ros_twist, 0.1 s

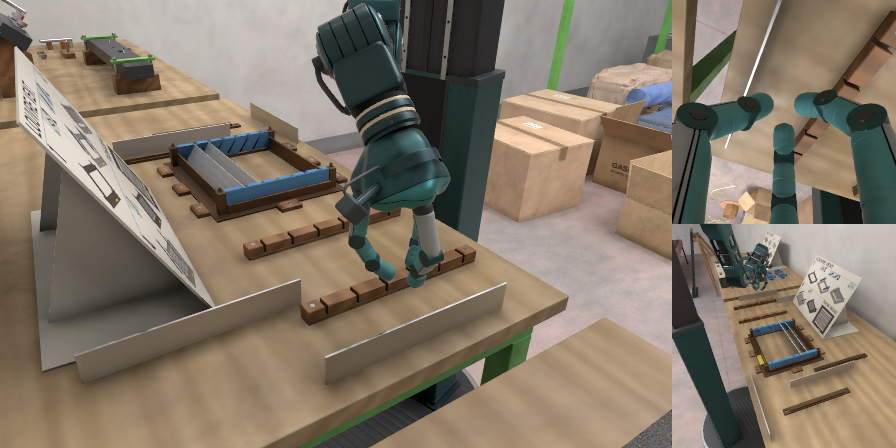R 374 285 83, -11 7 -99, -37 -93 -3, 20, tips 0 -19 152, 16 9 152, -16 9 152. Base. Camera 794 558 399, -66 -59 -47, -67 74 1

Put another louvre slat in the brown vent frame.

twist: {linear: {x: 0.015, y: 0.053, z: -0.073}, angular: {x: -0.02, y: 0.03, z: 0.11}}
gripper: {position: 0.021}
thumb: {thumb_x: 0.000, thumb_y: 0.000, thumb_z: 0.000}
index: {index_x: 0.000, index_y: 0.000, index_z: 0.000}
middle: {middle_x: 0.000, middle_y: 0.000, middle_z: 0.000}
cmd_vel: {linear: {x: 0.000, y: 0.000}, angular: {z: 0.00}}
